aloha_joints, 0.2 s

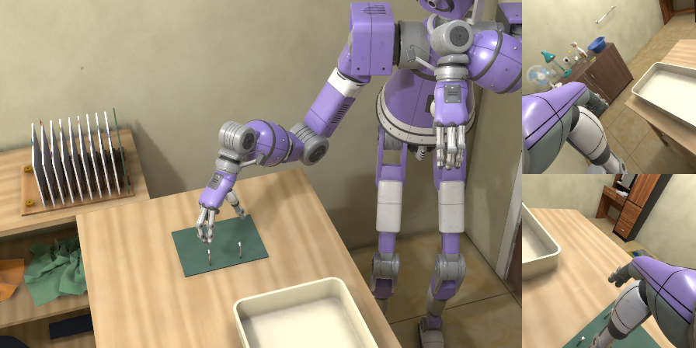R joints 30 26 45 104 23 -89 9, 409 -542 127, 14 15 -98, 73 -68 0, 96, tips 15 -12 123, 24 105 124, 6 106 125, -10 40 66. L joints 119 7 -62 96 60 -114 75, 480 -66 426, 0 0 -100, -100 0 0, 96, tips 15 12 123, 21 -106 124, 4 -106 125, -13 -107 122. Torso joints 463. Base. Camera 1772 -333 1378, -78 -7 -62, -6 100 -4
[2.084, 0.115, -1.080, 1.670, 1.048, -1.987, 1.312, 1.00, 0.015, 0.012, 0.123, 0.021, -0.106, 0.124, 0.004, -0.106, 0.125, -0.013, -0.107, 0.122, 0.526, 0.448, 0.786, 1.816, 0.394, -1.562, 0.162, 1.00, 0.015, -0.012, 0.123, 0.024, 0.105, 0.124, 0.006, 0.106, 0.125, -0.010, 0.040, 0.066, 0.463, 0.000, 0.000, 0.000]

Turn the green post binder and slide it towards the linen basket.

[2.084, 0.115, -1.080, 1.669, 1.048, -1.987, 1.312, 1.00, 0.015, 0.012, 0.123, 0.021, -0.106, 0.124, 0.004, -0.106, 0.125, -0.013, -0.107, 0.122, 0.513, 0.432, 0.783, 1.797, 0.389, -1.523, 0.152, 0.95, 0.015, -0.005, 0.124, 0.024, 0.094, 0.125, 0.006, 0.098, 0.125, -0.010, 0.040, 0.066, 0.463, 0.000, 0.000, 0.000]
